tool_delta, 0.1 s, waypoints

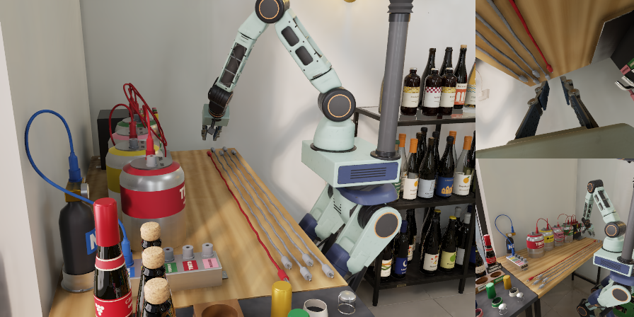R -109 442 1762, -19 69 70, -98 -9 -17, 31. Base. Camera 551, 0 29 96, 100 0 0

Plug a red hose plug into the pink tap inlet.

R508494535502494489500 B500500500
